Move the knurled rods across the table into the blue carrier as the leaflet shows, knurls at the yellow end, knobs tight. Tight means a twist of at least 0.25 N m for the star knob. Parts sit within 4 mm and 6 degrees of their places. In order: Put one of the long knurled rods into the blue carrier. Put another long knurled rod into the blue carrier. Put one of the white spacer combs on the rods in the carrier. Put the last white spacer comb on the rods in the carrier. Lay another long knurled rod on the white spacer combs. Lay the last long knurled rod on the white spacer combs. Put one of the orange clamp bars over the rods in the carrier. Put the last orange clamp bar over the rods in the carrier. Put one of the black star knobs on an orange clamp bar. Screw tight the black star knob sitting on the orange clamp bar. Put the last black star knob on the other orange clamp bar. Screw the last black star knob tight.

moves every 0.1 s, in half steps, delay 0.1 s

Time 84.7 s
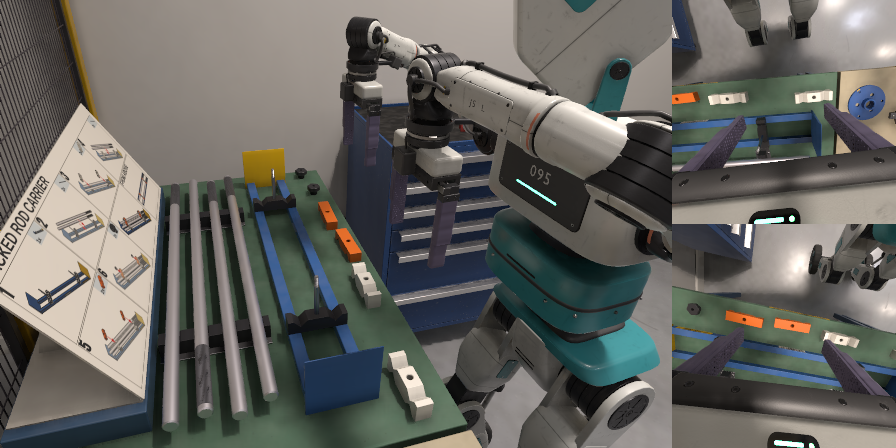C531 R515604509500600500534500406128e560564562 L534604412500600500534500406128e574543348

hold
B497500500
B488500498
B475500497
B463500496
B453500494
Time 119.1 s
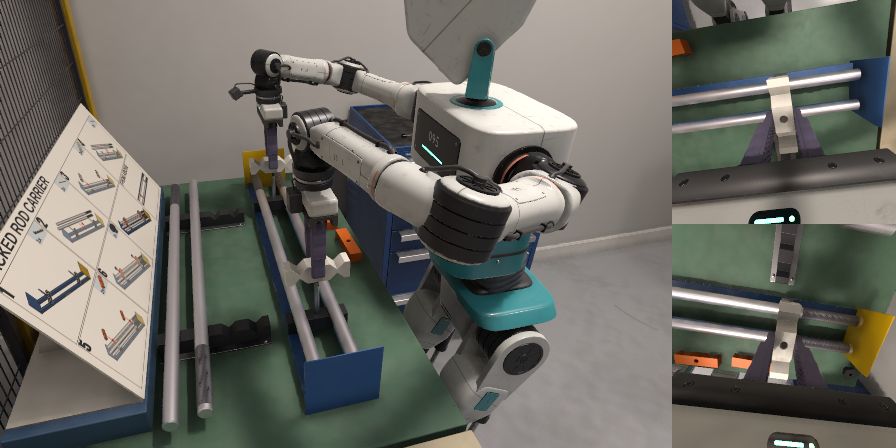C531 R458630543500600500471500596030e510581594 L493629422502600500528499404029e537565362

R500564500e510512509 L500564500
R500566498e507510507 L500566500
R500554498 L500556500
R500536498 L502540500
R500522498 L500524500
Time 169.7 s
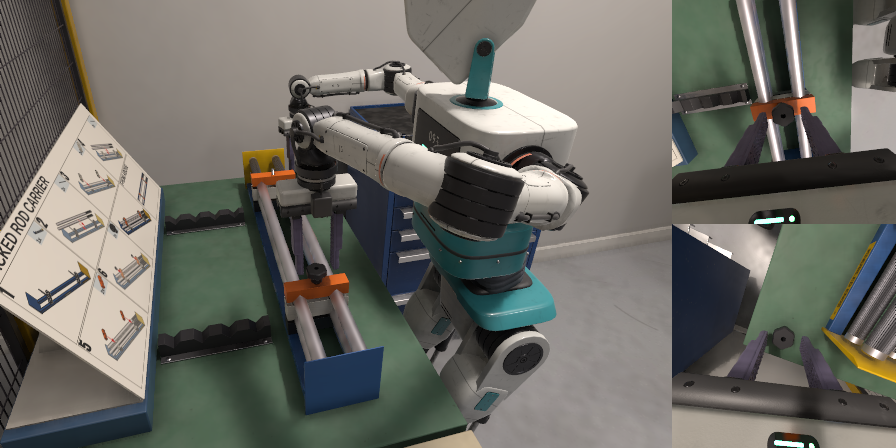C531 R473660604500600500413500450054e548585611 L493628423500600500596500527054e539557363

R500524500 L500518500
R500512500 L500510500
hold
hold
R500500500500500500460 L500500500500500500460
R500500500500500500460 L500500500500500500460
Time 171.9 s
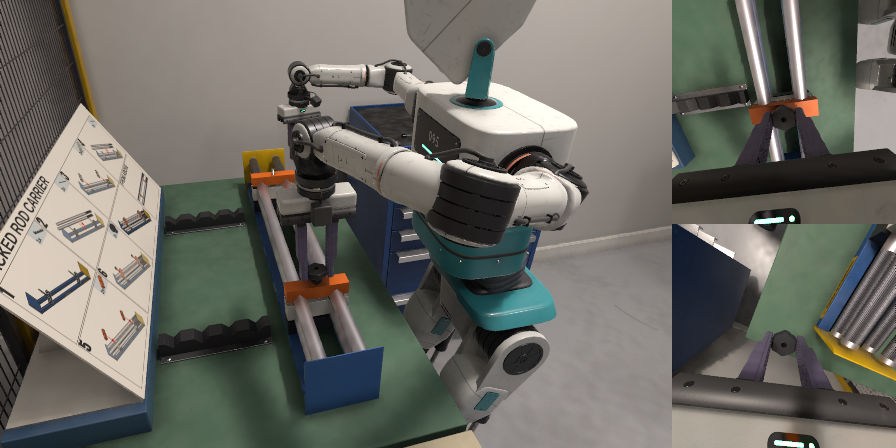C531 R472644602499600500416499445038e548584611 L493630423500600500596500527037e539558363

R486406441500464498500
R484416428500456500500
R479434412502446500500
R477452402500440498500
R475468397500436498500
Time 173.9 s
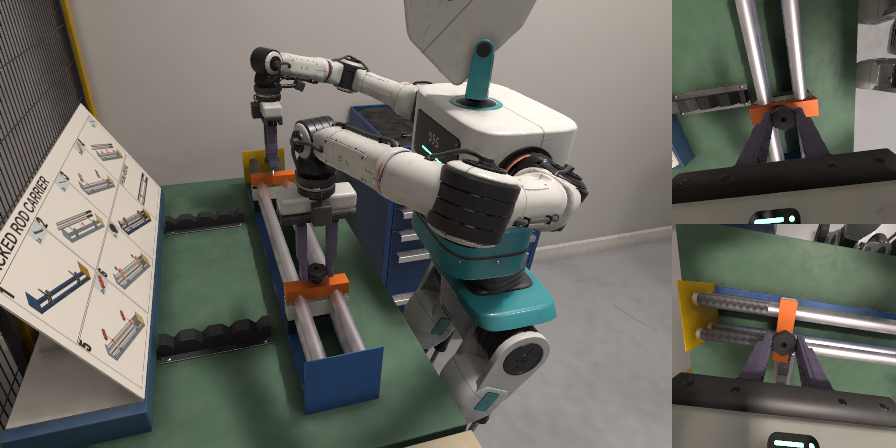C531 R458627543500600500528500404038e510579594 L493630423500600500596500527037e539559363

R502512502
R502512502500500498500
R502510500
R500510500500500500500
R500508500
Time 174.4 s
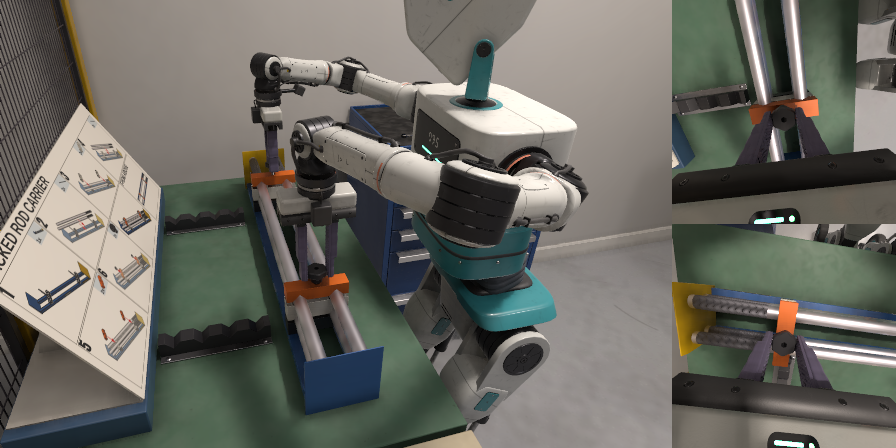C531 R458630543501600500527500404038e511580594 L493630423500600500596500527037e539559363

hold
hold
R500502500500520500500 L502500502500520500500
R500502500500556500500 L502500502500558500500
R500502500500580500500 L502500502500586500500
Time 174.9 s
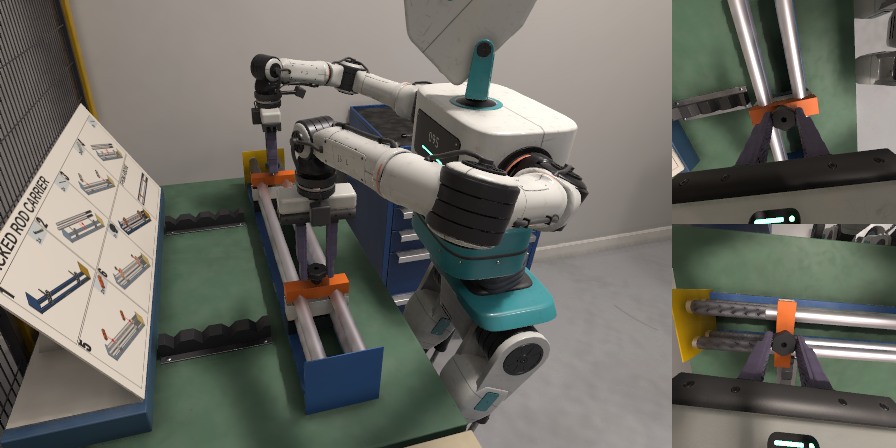C531 R458631543501600500515500401038e511580594 L493630423500600500599500516037e539559363

R500504500502588500500 L502500502500594500500
R500504500502590500500 L502502502500594500500
R500504500502590500500 L502502502500594500500
R500502500502590500500 L502500502500594500500
R500502500502590500500 L502502502500594500500
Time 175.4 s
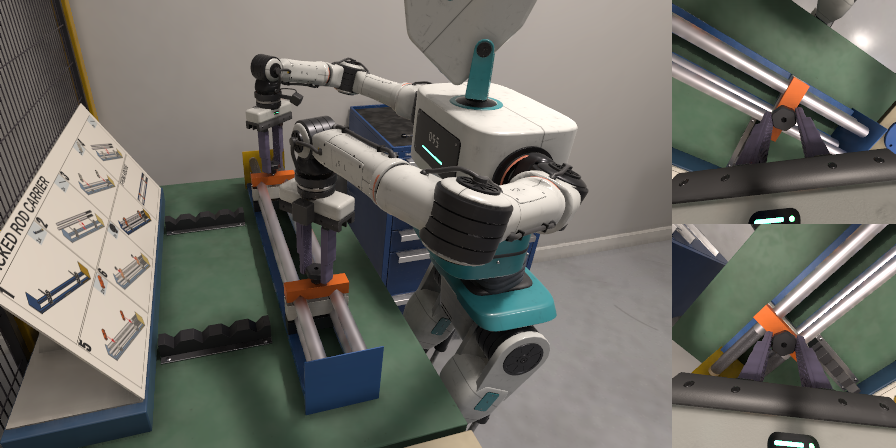C531 R458631543500600500431500428038e511580594 L493630423500600500569500428037e537565362

R500504500502590500500 L504502501500594500500
R500504500502588500500 L504502499500594500500
R500502500502588500500 L504502499500596500500
R500502500502590500500 L504502499500596500500
R500502500502590500500 L504504499500594500500
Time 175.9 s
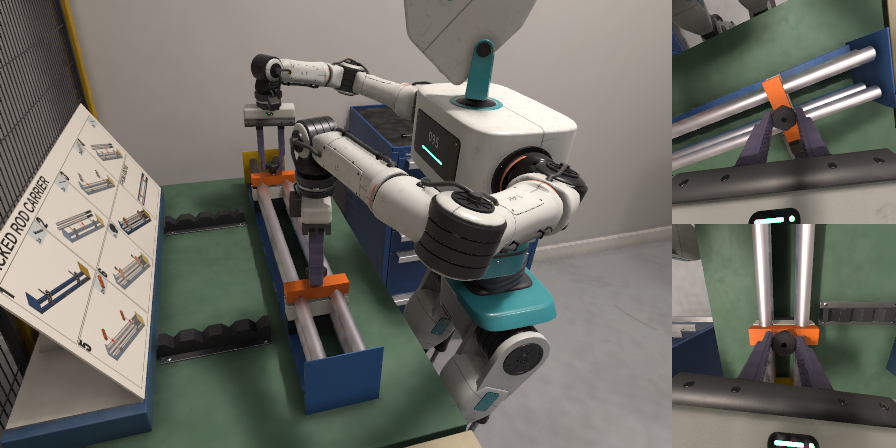C531 R458631543500600500400500496038e511581594 L493630423500600500496500400037e536568361

R500502500502588500500 L504504499500594500500
R500502500502588500500 L504504499500594498500
R500502500502588500500 L504504499500594498500
R500502500500588500500 L504504499500594500500
R500502500500590500500 L504506497500594500500
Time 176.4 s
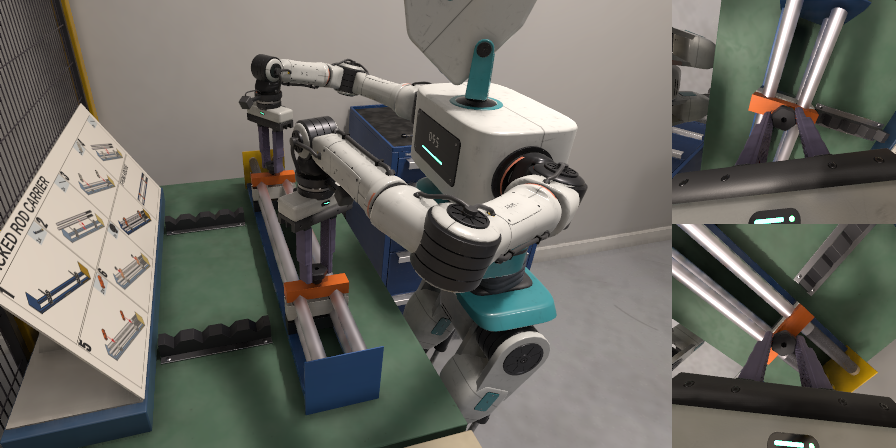C531 R458631543500600500431500572038e510581594 L493630423500600500420500439037e536572361

R500502500502590500500 L504506497500594500500
R500502500500588500500 L504506497498594500500
R500500500500588500500 L502506498498594500500
R502500500502588500500 L502506498500594500500
R502500500500588500500 L502508498500594500500
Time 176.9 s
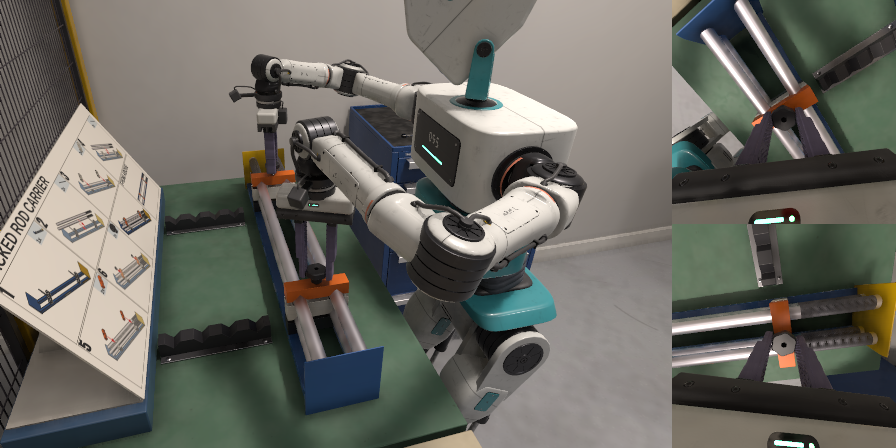C531 R458631543500600500517500599038e510582594 L493630423500600500405500532037e535576361

R502502500500588500500 L502508498498594500500
R500502500502590498500 L502506498500594500500
R500502500500590498500 L502508498500594500500
R500502500500588500500 L502508498500594500500
R502502500502588500500 L502508498500594500500
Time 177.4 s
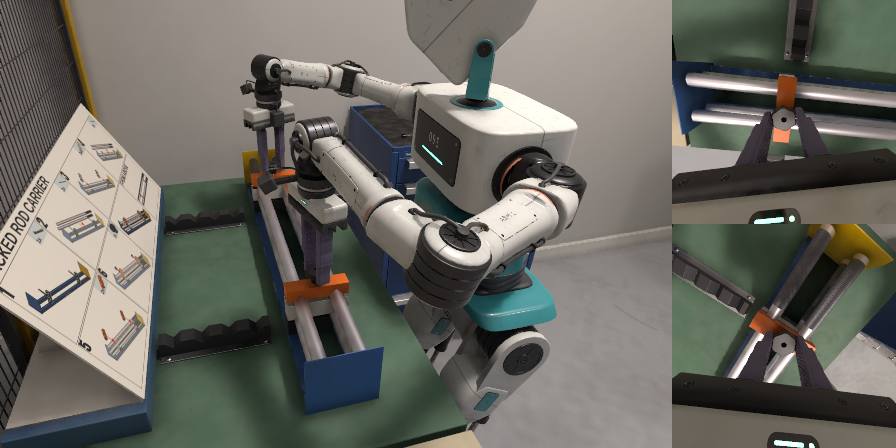C531 R458631543500600500585500553038e510582594 L493631423500600500465500594037e534579362

R500502500500588500500 L502508498500594500500
R500502500500588500500 L502508500500594500500
R500502500502590500500 L500508500500594500500
R500502500500590500500 L500508500500594500500
R500502500500574500500 L500508500500580500500
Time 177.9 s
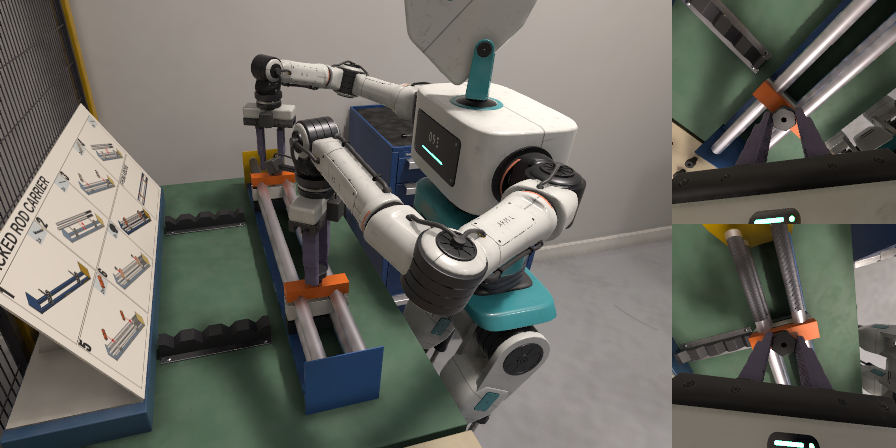C531 R458631543500600500596500471038e510583594 L493631423500600500550500587037e533582362

R500502500502540500500 L502508500500544500500
L502508500500514500500
hold
hold
L500500500
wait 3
R500502500500500500514 L500500500500500500514
R500502500500500500511 L500500500500500500511
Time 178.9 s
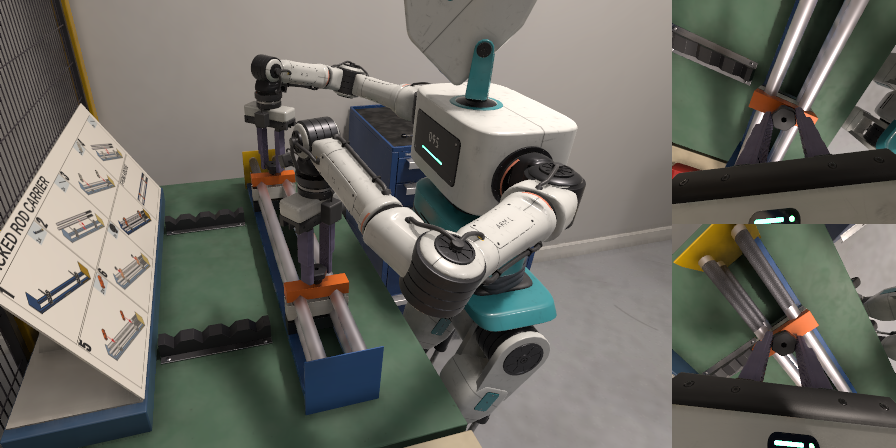C531 R458631543500600500589500454038e510583594 L493631423500600500566500575037e533582362

hold
hold
hold
hold
R500500500500488500500 L500502500500490500500e504490497
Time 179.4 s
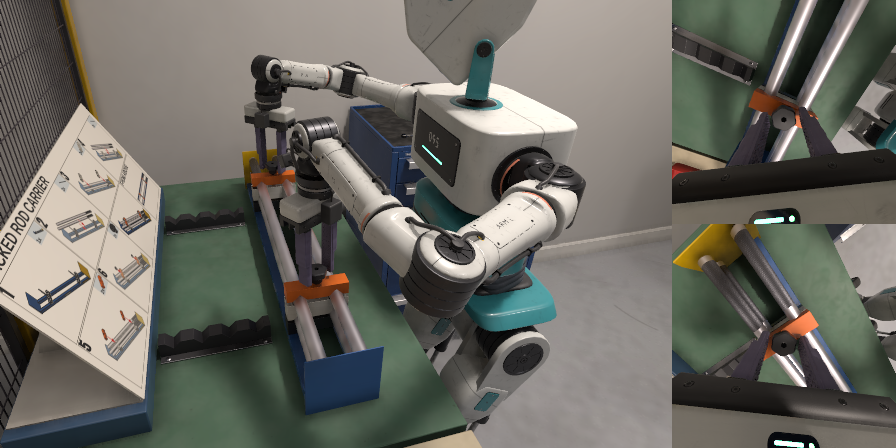C531 R458631543500600500589500454049e510583594 L493631423500600500566500575048e533582362

R500500500500448500500 L500504500500450500500e507474495
R500498500500410500500 L500504500500412500500
R500498500500396500500 L500502500500398500500
R500500500500394500500 L502504500500394500500
R500500500500392500500 L500502500500394500500e504488497
